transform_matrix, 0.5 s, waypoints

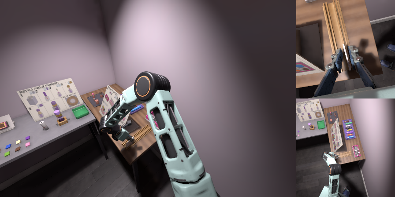R 490 211 78, 29 -35 -89, -77 -64 0, 20. Base. Head -5 35. Camera 8 128 761, 81 -7 -58, -8 -100 0
matrix: 0.569 -0.768 0.293 0.490 -0.686 -0.640 -0.346 0.211 0.453 -0.004 -0.891 0.078; gripper: 0.020
base: 0.000 0.000 0.000
head: -0.084 0.614

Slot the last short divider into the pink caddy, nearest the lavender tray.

matrix: 0.569 -0.768 0.294 0.491 -0.686 -0.640 -0.345 0.210 0.453 -0.006 -0.891 0.068
